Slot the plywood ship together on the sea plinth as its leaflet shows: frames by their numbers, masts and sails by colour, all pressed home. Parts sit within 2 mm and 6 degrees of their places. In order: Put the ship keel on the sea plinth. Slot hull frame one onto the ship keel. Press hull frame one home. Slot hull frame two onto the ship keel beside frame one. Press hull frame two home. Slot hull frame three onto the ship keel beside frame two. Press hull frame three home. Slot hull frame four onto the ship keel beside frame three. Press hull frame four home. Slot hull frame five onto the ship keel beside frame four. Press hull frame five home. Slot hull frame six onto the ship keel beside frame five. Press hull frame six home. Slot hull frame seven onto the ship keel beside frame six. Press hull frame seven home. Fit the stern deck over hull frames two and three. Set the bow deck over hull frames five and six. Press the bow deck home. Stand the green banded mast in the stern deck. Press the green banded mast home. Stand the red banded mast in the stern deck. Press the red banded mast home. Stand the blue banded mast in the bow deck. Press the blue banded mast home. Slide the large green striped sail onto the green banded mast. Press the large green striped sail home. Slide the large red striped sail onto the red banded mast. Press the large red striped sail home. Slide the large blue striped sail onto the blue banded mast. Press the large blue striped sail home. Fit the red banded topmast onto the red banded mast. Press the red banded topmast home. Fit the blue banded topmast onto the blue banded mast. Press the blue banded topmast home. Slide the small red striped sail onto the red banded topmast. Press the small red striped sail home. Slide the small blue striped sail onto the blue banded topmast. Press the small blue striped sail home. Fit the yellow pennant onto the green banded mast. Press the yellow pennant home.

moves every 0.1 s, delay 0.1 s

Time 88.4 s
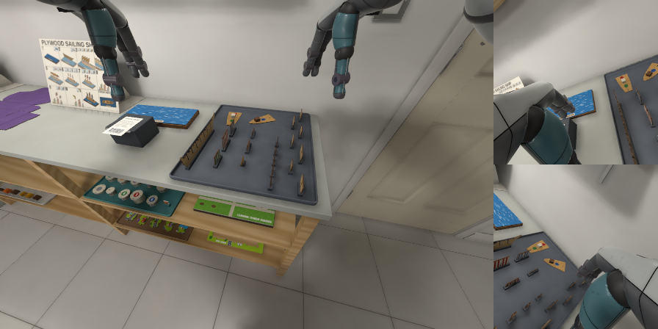C545 R544533354500600500485500599119t521486652i530630654m506630655e647528296 L435531346500600501517500401119t522514652i530370654m506370654e350523263 E492545

hold
L500504500
L500510500
L500521500
L499531500
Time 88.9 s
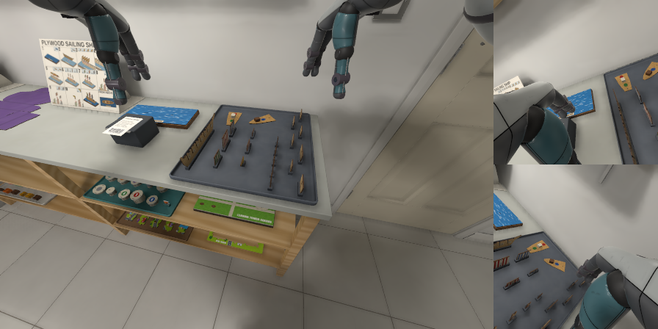C545 R544533354500600500485500599119t521486652i530630654m506630655e647528296 L435535346500600501517501401119t522514652i530370654m506370654e349525263 E492545

L500537500
L500538500e494514492
L500533499
L500524499
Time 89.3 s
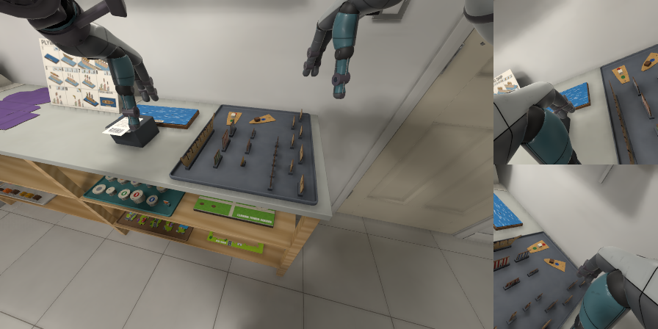C545 R544533354500600500485500599119t521486652i530630654m506630655e647528296 L435548346500600500517500401119t522514652i530370654m506370654e348530260 E492545

L500514500
hold
hold
hold
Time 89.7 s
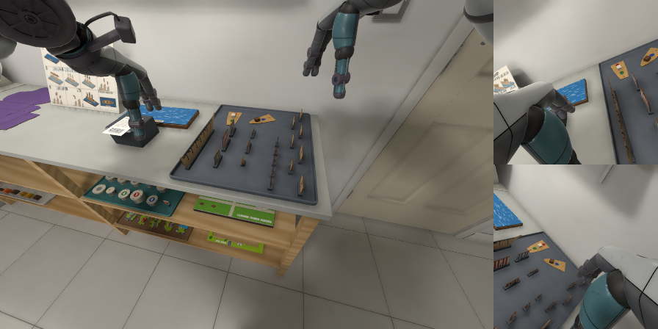C545 R544533354500600500485500599119t521486652i530630654m506630655e647528296 L435553346500600501517501401119t522514652i530370654m506370654e347533259 E492545

hold
R500496500e499500501 L500496500e501503502
R500491499e497500503 L500491499e503506504
R500485499e496496503 L501485499e505504504
R500482499e496491502 L501481500e505498503
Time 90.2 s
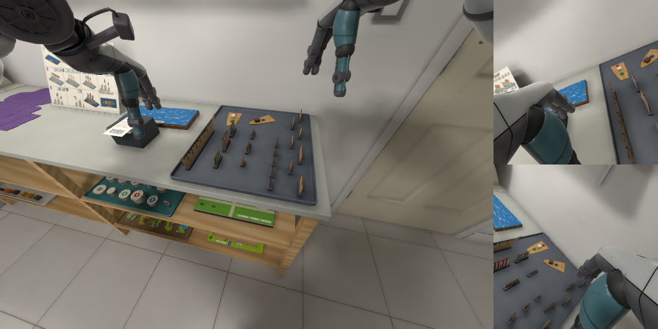C545 R544533354500600500485500599119t521486652i530630654m506630655e646530298 L435553347500600501517501401119t522514652i530370654m506370654e348537261 E492545

R500477499e496485501 L500477500e505492502
R500474500e496482501 L500474499e506490503
R500469500501500500500e495480502 L500469500501500500500e507489505
R500474500e496482502 L500474501e506489503
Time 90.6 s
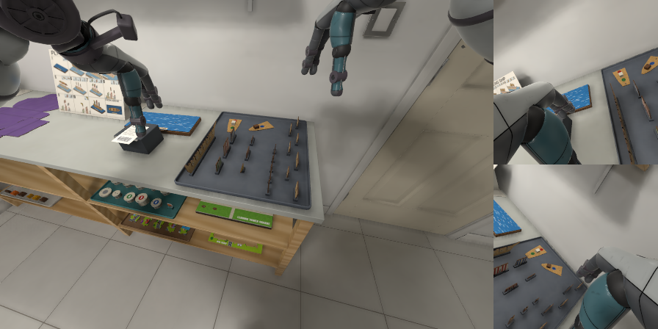C545 R543532357500600501485499599119t521486652i530630654m506630655e644533301 L434552349500600501517501401119t522514652i530370654m506370654e350543265 E492545

R500477500e496483501 L500477500e505488503
R500481500e497484501 L500481500e504488501
R500481500e498484500 L500481500e504487501
R500482500e498483499 L500482500e504487501
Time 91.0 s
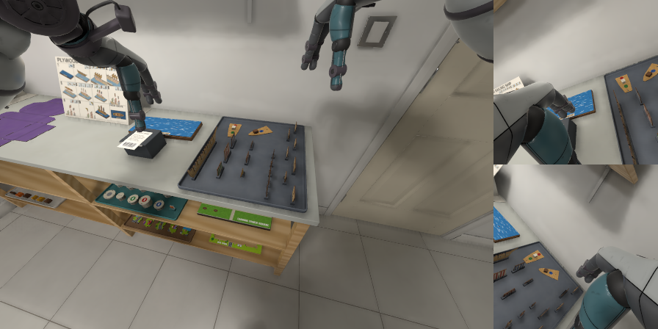C545 R543531359500600501485499599119t521486652i530630654m506630655e642535303 L434551351500600501517501401119t522514652i530370654m506370654e351546268 E492545

R500481500e498482500 L500481500e504486501
R500480500e498483500 L500481500e504487501
R500480500e498482500 L500480500e504486501
R500480501e498482499 L500480500e504486501
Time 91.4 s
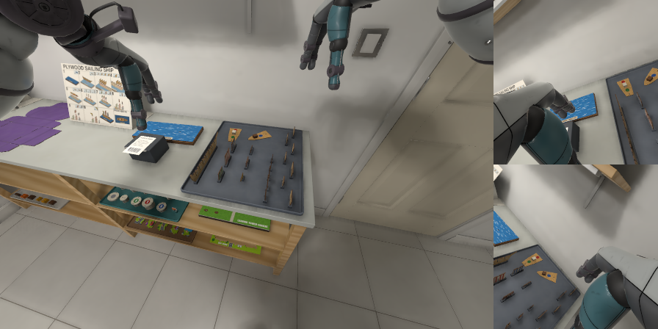C545 R543531361500600501485499599119t521486652i530630654m506630655e641536305 L434551353500600501517501401119t522514652i530370654m506370654e352549270 E492545

R500479500e498481499 L500479500e504485501
R500477500e498480500 L500477500e504485501
R500479500e498481499 L500479500e504484501
R500480500e498481499 L500479500e504484501
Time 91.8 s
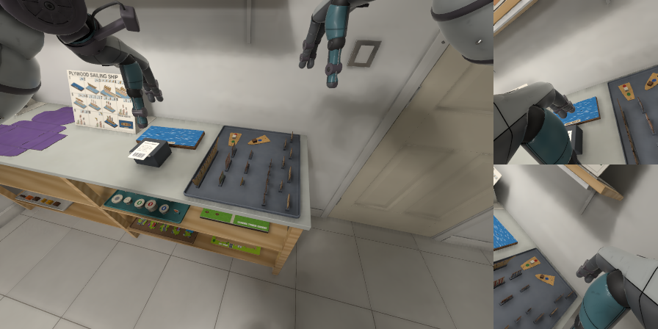C545 R542531363500600501485499599119t521486652i530630654m506630655e640537307 L433551355500600501517501401119t522514652i530370654m506370654e353552272 E492545

R500481500e499482498 L500481500e504486500
R500480500e499480498 L500480500e504485500
R500480500e499480498 L500481500e504485500
R500482500e499482498 L500482500e504486500
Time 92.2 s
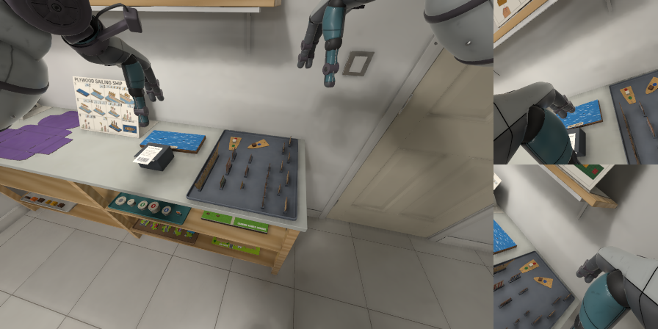C545 R542532365500600501485499599119t521486652i530630654m506630655e639537309 L433551358500600501517501401119t522514652i530370654m506370654e354554275 E492545

R500482500e498483498 L500482500e505488500
R500481500e498482497 L500481501e506487500
R500483500e499481496 L500484500e506488498
R500489501e501483494 L500489500e505490496
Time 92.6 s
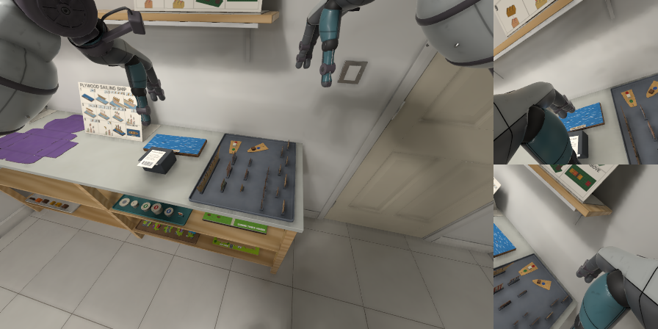C545 R541533369500600501485499599119t521486652i530630654m506630655e638539311 L432553361500600501517501401119t522514652i530370654m506370654e356559278 E492545

R500496501499500500500e500490496 L500496500499500500500e506498498
R500501501e499498499 L500501501e505504501
Le503506502
hold
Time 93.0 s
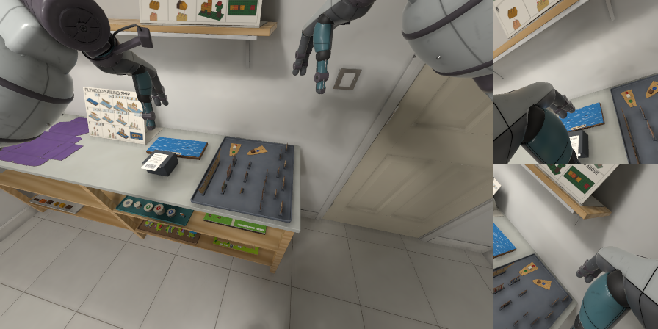C545 R541538371500600499485500599119t521486652i530630654m506630655e638542311 L432558363500600500517500401119t522514652i530370654m506370654e357564279 E492545

hold
hold
hold
B500503496
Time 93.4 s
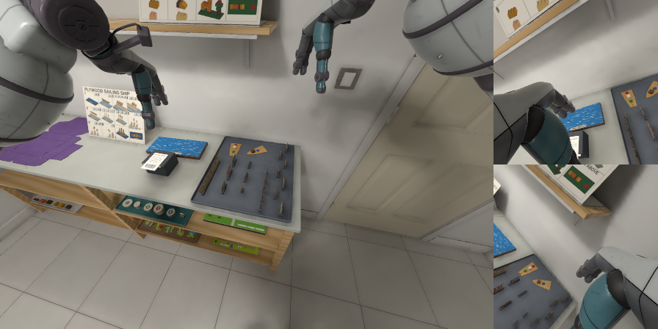C545 R541537371500600500485500599119t521486652i530630654m506630655e638542312 L432557363500600500517500401119t522514652i530370654m506370654e357564279 E492545

B500506490
R499499500 B501511482
B501515476
B501519469
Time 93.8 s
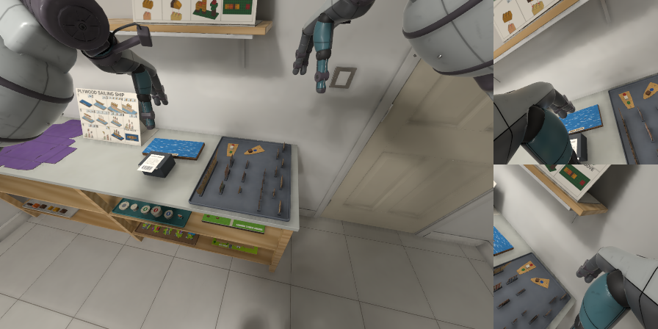C545 R541537371500600500485500599119t521486652i530630654m506630655e638542311 L432557363500600500517500401119t522514652i530370654m506370654e357564279 E492545

B501522464
B502526458
L500500500 B503529453
B503532448
